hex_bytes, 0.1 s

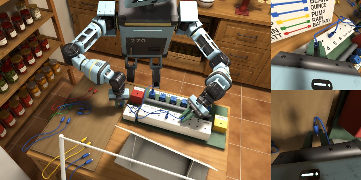R -84 1005 808, 1 100 0, 100 -1 4, 24. L 247 909 647, -70 63 -33, -44 -1 90, 12. Base. Camera 1023, 1 73 68, 100 -1 0

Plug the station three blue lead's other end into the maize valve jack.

800800800800800800C93800800800800800800FFF800800800
